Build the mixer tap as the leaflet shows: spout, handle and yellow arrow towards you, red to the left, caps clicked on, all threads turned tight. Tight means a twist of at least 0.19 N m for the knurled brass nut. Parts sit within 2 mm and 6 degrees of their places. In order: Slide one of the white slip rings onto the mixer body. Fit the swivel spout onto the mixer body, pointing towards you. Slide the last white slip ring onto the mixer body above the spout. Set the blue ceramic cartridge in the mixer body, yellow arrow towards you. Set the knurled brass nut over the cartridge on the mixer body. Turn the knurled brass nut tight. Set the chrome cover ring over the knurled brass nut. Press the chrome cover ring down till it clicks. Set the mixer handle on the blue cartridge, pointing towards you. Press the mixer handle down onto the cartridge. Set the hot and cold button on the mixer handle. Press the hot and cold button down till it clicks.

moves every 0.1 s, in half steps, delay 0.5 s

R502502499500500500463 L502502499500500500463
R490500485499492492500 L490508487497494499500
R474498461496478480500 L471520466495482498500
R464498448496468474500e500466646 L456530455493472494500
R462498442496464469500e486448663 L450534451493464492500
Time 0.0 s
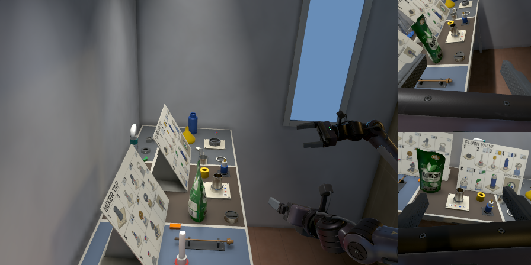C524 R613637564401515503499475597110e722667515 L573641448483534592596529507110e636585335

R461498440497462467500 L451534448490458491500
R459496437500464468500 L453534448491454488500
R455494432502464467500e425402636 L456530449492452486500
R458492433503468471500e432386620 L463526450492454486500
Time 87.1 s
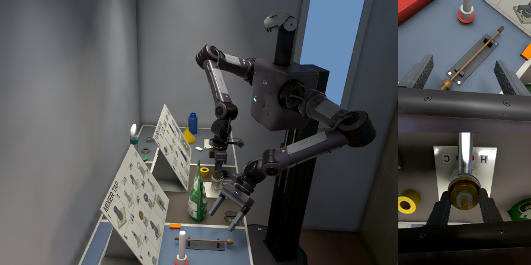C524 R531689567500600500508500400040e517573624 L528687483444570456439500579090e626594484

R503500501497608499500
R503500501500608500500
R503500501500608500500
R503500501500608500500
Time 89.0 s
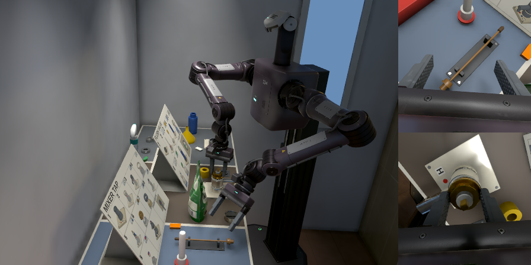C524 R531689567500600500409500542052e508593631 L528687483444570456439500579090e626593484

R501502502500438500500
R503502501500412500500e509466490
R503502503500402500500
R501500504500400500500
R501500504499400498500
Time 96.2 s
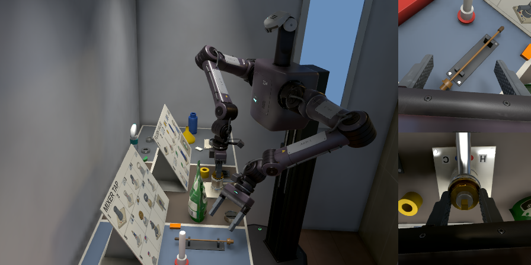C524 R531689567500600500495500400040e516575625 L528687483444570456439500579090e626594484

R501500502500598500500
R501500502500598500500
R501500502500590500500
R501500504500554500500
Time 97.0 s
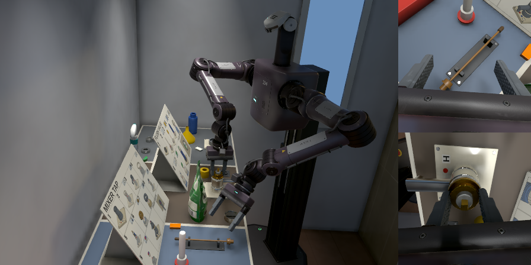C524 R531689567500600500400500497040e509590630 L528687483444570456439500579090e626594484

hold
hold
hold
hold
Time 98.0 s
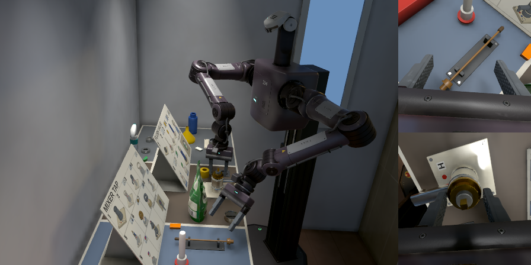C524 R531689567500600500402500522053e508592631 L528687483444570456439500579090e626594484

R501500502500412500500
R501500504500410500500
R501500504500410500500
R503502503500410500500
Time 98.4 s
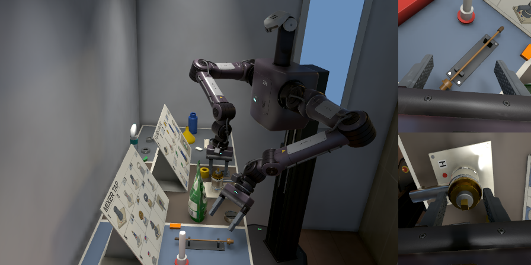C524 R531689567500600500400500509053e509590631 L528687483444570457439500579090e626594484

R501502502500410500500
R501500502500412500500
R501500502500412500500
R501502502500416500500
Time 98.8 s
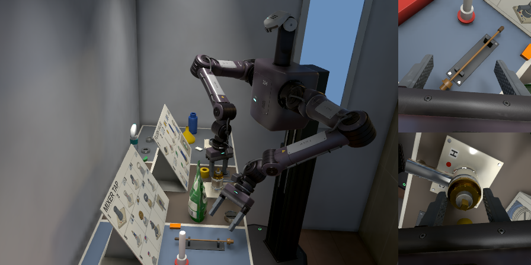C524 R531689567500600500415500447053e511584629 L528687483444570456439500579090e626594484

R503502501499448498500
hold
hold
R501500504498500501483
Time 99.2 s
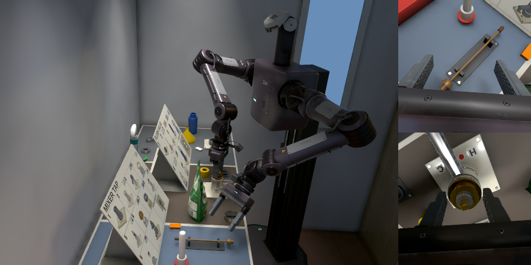C524 R531689567500600500468500405053e514578626 L528687483444570456439500579090e626594484

hold
hold
hold
hold
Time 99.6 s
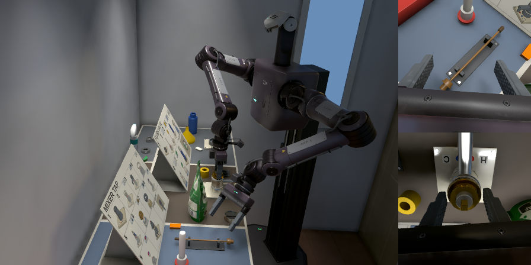C524 R531689567500600500508500400053e516574625 L528687483444570456439500579090e626594484

R501502502
hold
hold
hold
hold
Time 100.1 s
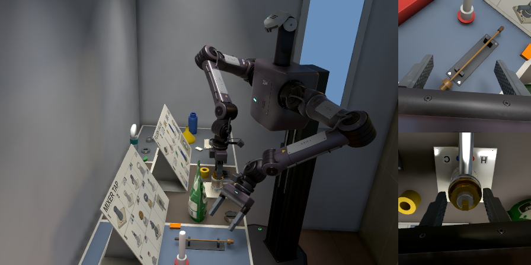C524 R531689567500600499508499400053e516574625 L528687483444570456439500579090e626594484

R501502502500500500495
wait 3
R501502502500542500500
R501502502500584500500
R501500502500596500500
R501500502500596500500
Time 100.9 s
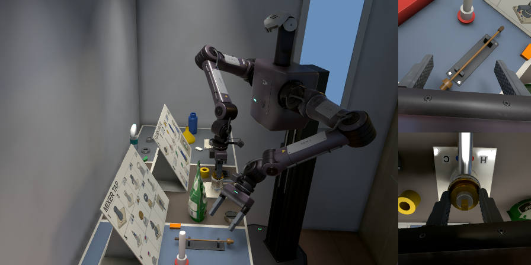C524 R531689567500600499508499400040e516574625 L528687483444570456439500579090e626594484

R501500502500598500500
R501500502500598500500
R501500504500596500500
R501500504499596498500e492524507
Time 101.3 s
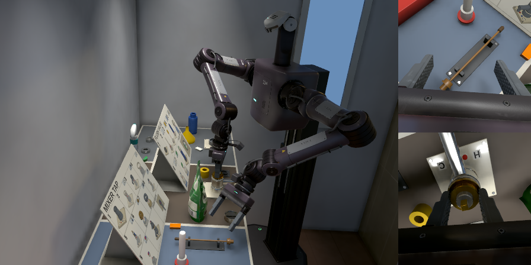C524 R531689567500600499468499405040e514577626 L528687483444570456439500579090e626594484

R501500504499596498500
R501500504500590500500
R501500504500556500500
hold
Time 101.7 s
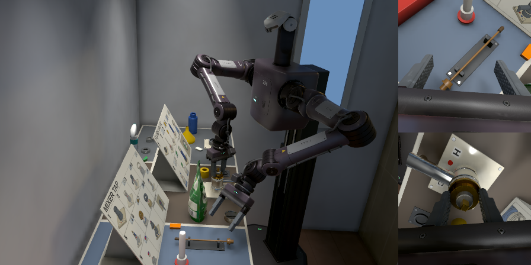C524 R531689567499600500412499453040e511585629 L528687483444570456439500579090e626594484

R501500504500504500500
hold
hold
R501500504500498500513
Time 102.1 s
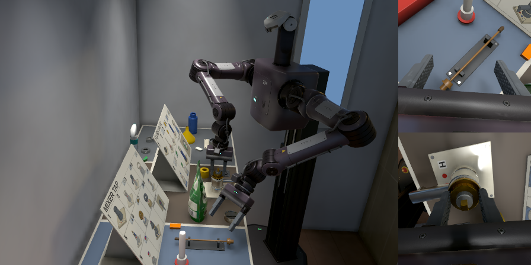C524 R531689567500600500402500518040e509590631 L528687483444570456439500579090e626594484

hold
hold
hold
R503500501500498500500
R503502501500484500500
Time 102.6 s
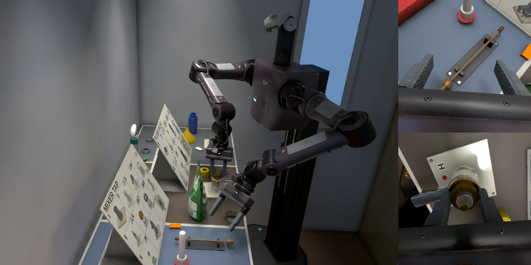C524 R531689567500600500403500522040e509591631 L528687483444570456439500579090e626594484

R501502502500466500500
R501502502500442500500
R503502501500422500500
R503500501500412500500
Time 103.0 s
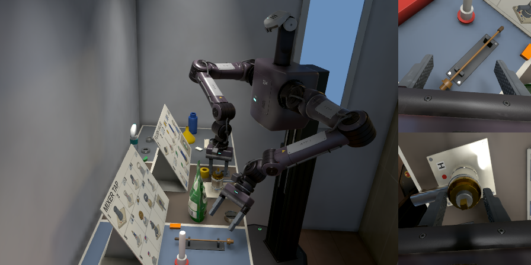C524 R531689567500600500402500521053e509591631 L528687483444570456439500579090e626594484

R501500502500410500500
R501502504499410498500
R501502504499410498500
R501500502500412500500
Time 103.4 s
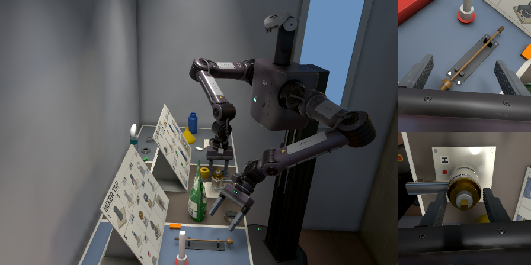C524 R531689567500600500401500487053e509589630 L528687483444570456439500579090e626594484

R501500502500412500500
R501502502498410501500
R501502504498418501500
R503500503500450500500
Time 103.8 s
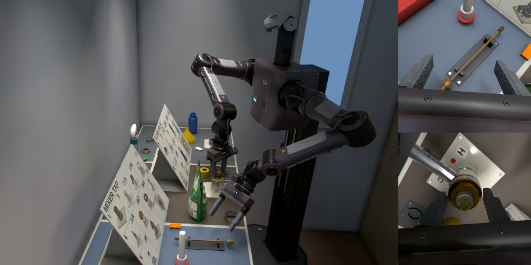C524 R531689567500600500432500427053e511583628 L528687483444570456439500579090e626594484

R503500501500482500500
hold
R499502503500502500482
hold
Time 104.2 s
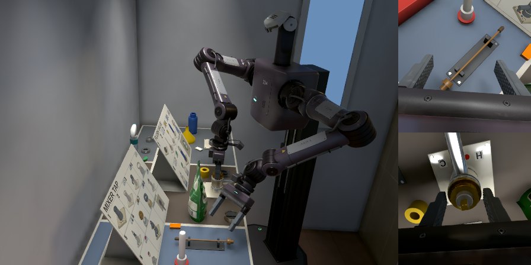C524 R531689567500600500493500400053e514577626 L528687483444570456439500579090e626594484

hold
hold
hold
hold
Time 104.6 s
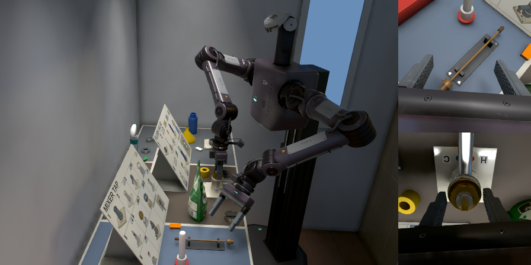C524 R531689567500600500508500400053e516574625 L528687483444570456439500579090e626594484

hold
hold
R503500503500540500500
R503500501500582500500
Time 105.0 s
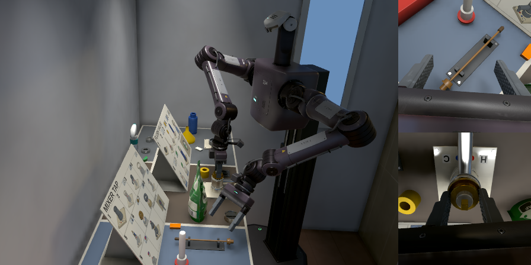C524 R531689567500600500508500400040e516575625 L528687483444570456439500579090e626594484

R503500501500596500500
R503500501500598500500
R503500501500598500500
R503500501499596498500e490524508
R503500501499596498500
R503500501500596500500
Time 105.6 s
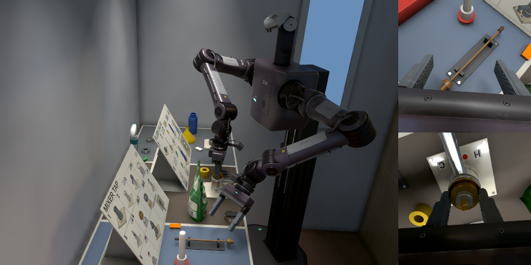C524 R531689567500600500468500405040e514577626 L528687483444570456439500579090e626594484

R503500501500598500500
R503500501500590500500
R501500502500556500500
R501500504
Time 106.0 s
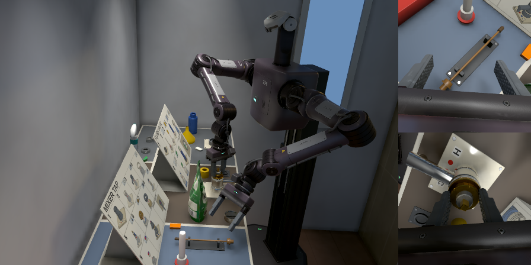C524 R531689567500600500412500452040e511584628 L528687483444570456439500579090e626594484

hold
hold
R501500504498500501500
R501500504498500501513
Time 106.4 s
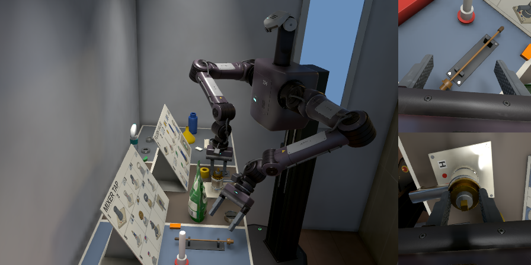C524 R531689567500600500402500518040e509591630 L528687483444570456439500579090e626594484

R501500504500500500500
hold
hold
hold
hold
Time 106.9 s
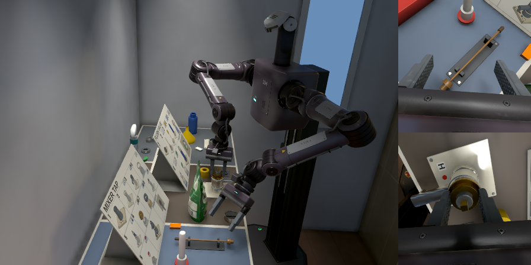C524 R531689567500600500402500522040e509591631 L528687483444570456439500579090e626594484

R501502502500498500500
R503502501500484500500
R503502501500466500500
R501502502500440500500
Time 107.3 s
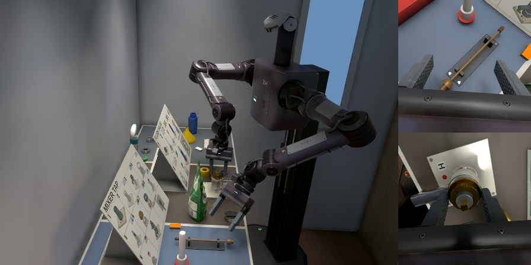C524 R531689567500600500402500522053e509591631 L528687483444570456439500579090e626594484

R501500502500416500500
R501500502500406500500
R501502504500406500500
R501502504500404500500
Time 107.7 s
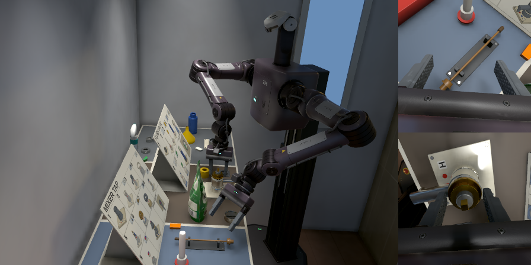C524 R531689567500600500401500513053e509591631 L528687483444570456439500579090e626594484

R503500501499404498500
R501500502499404498500
R501502502498412501500
R501502502498446501500
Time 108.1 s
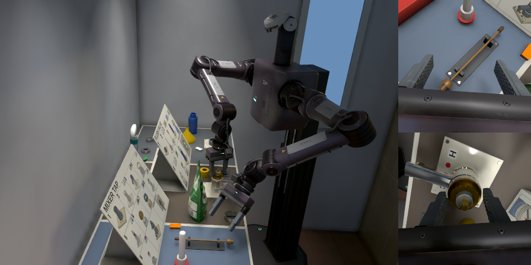C524 R531689567500600500413500451053e510586629 L528687483444570456439500579090e626594484

R501500504500482500500
hold
R501502502500500500483
hold
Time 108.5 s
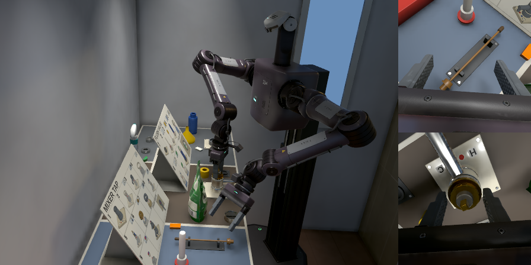C524 R531689567500600500468500405053e513579627 L528687483444570456439500579090e626594484

hold
hold
hold
hold
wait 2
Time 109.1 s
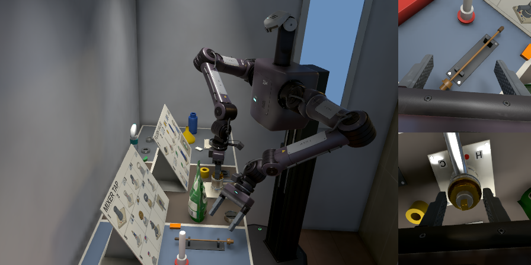C524 R531690567500600500483500401053e514577626 L528687483444570456439500579090e626594484

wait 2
R503500501500534500500
R503500501500570500500
R503500501500580500500
R501500502500574500500
R500500504500548500500
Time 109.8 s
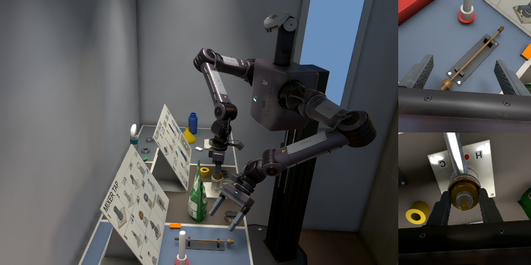C524 R531690567500600500483500401040e514577626 L528687483444570456439500579090e626594484

R501500504500518500500
hold
hold
hold
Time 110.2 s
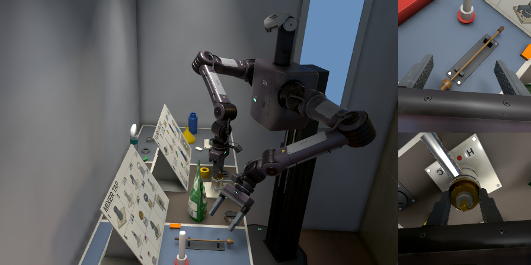C524 R531689567500600500446500416041e512581627 L528687483444570456439500579090e626594484

R503502501500534500500
R503502501500566500500
R500500504500576500500
R501500504500572500500e494514507
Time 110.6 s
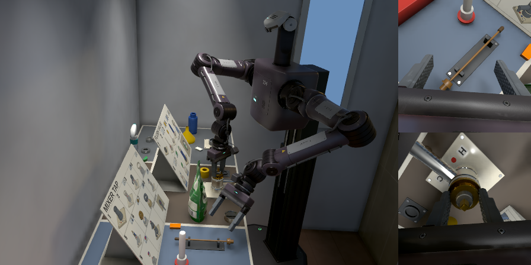C524 R531689567500600500429500430040e511583628 L528687483444570456439500579090e626594484

R501502504500546500500
hold
hold
R501502502500502500516
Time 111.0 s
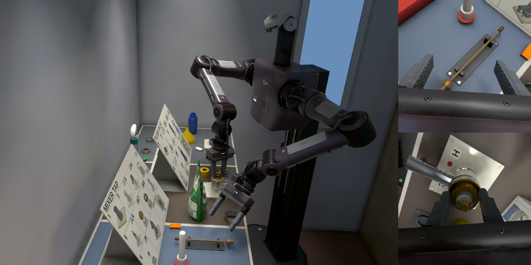C524 R531689567500600500411500455041e511585629 L528687483444570456439500579090e626594484

hold
hold
hold
hold
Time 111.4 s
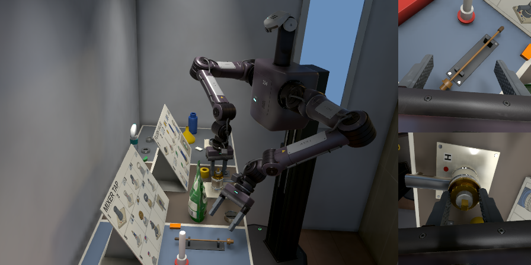C524 R531689567500600500402500480040e510588630 L528687483444570456439500579090e626594484

hold
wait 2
R503478503
R501452504
R500434504498502501500
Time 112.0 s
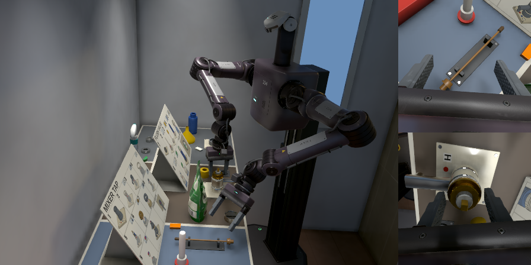C524 R531690567500600500402500481056e510588630 L528687483444570456439500579090e626594484

R495422509496502500514
R481418523493504499500
R464418538490506497500e489444575
R451426550488506498500e492438594
R446436558488506498500e494456604
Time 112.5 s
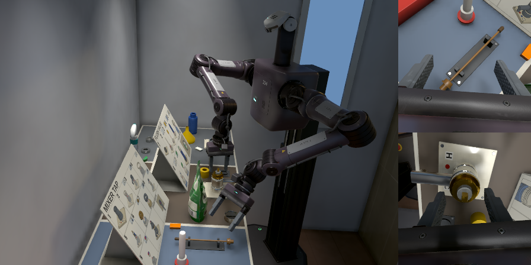C524 R531682567500600500402500481056e510585631 L528687483444570456439500579090e626594484

R441444562488506496500e497474611
R437448564486506497500e502488613
R435454565485508500500
R436456567485508500500
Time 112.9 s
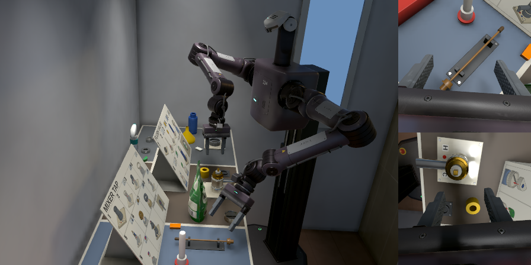C524 R525664573501600493401500485060e507574643 L528687483444570457439500579090e626594484

R435458569487508499500
R433462570487508499500
R433464570485508500500
R433464570485508500500
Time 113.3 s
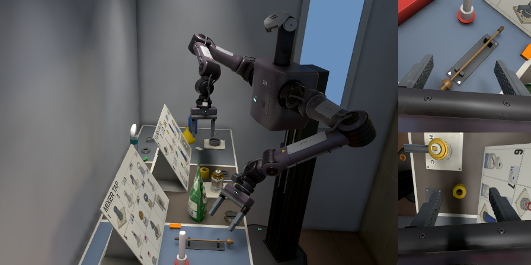C524 R511651587502598483401500490070e507567668 L528687483444570457439500579090e626594484

R431468571487508499500e535508566
R431470571487508499500
R432470572486508501500
R433474574486508501500
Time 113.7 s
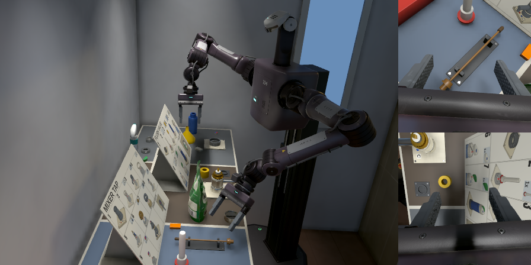C524 R496642602501596471400500496070e511569691 L528687483444570456439500579090e626594484

R431478575487508501500
R434482576487508501500
R434486576487508501500
R432490579488506503500
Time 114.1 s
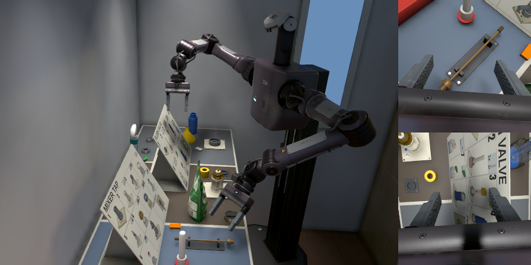C524 R481634617500592460400500502070e519572707 L528687483444570456439500579090e626594484

R436500582488506503500
R440510582489506500500e504502505
R444524581490506502500
R449538577490506502500
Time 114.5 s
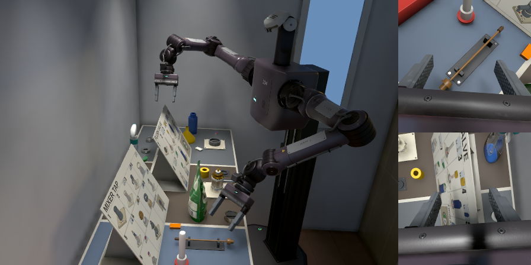C524 R465629634496587451400500508070e525576716 L528687483444570456439500579090e626594484

R461562569490506502500
R472578559491506504500
R484590545490506502500
R491596532492506501500
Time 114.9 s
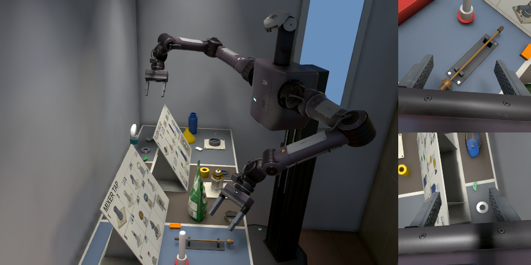C524 R451629652493582443401500512070e526578718 L528687484444570456439500579090e626594484

R495602519493506503500
R499604507493504503500
R501604497493504503500
R500602489494504502500
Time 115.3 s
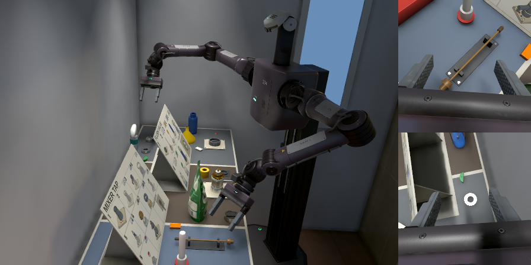C524 R442644667490577437401500516070e526584719 L528687484444570456439500579090e626594484

R499600481494504502500
R498592473494504502500
R498576473
R497556477496502501500
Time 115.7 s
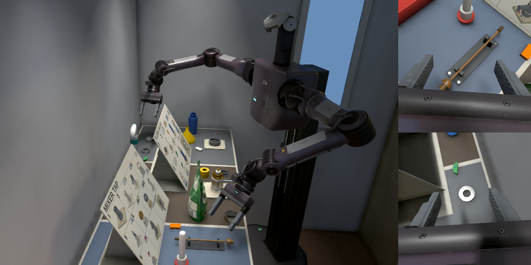C524 R441667670487573433402500520070e526593721 L528687484444570456439500579090e626594484

R499530486
R502510495
hold
hold
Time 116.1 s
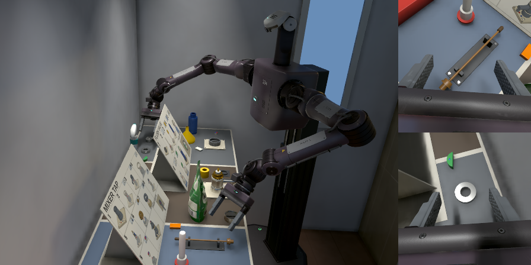C524 R440688666485570431402500522070e523602718 L528687484444570456439500579090e626594484

hold
hold
R500500500
hold
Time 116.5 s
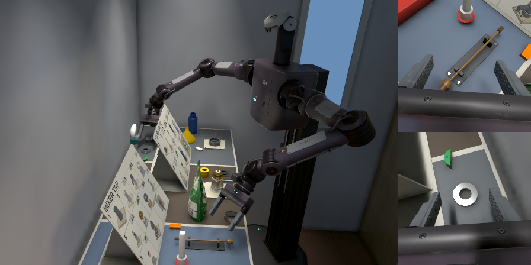C524 R440694663484569430403500523070e521606715 L528687484444570456439500579090e626594484

R502500499
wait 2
R497528482
R495554465
R497558467
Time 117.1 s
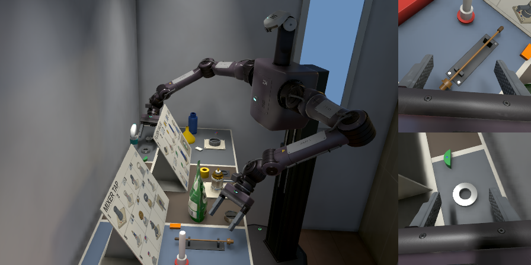C524 R440694663484569430403500523070e521606715 L528687484444570456439500579090e626594484

R497550477
R499542487
R502536495
R502520499
hold
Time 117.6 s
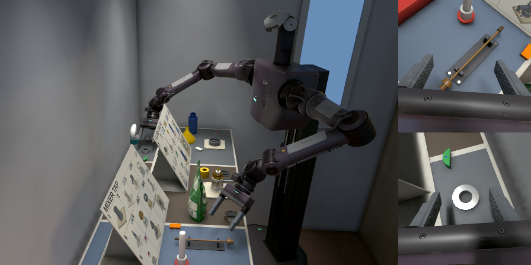C524 R439699659484569430403500522070e519610712 L528687484444570456439500579090e626594484

hold
R503502501500500500474
hold
hold
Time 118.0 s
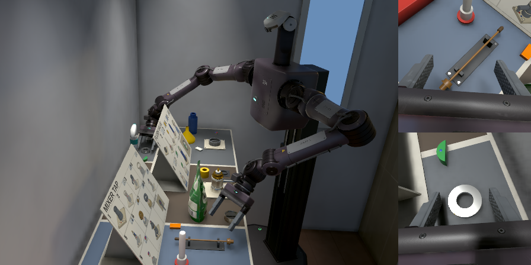C524 R439709656484569430403500522070e517616707 L528687484444570456439500579090e626594484

R500500500
hold
hold
hold
hold
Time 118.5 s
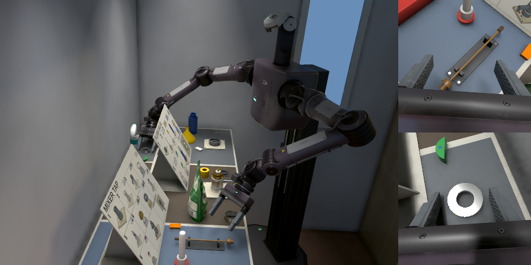C524 R439710656484569430403500522070e517616707 L528687484444570456439500579090e626594484

R503500501500500500494
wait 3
R501472502
R500440504
R499414509
